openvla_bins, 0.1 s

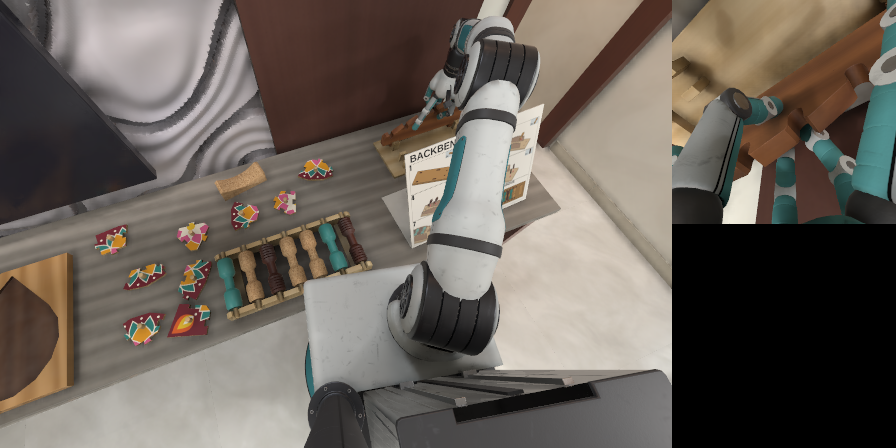R 334 -369 994, -1 44 90, -40 -82 40, 12, tips 0 -15 146, 105 -34 136, 6 12 145, -6 12 146, -106 -35 135. Base. Camera 844, 0 -43 -90

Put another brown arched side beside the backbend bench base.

128 123 118 128 128 128 15 128 128 128 126 129 129 129 128 129 128 128 128 129 128 128 128 128 128
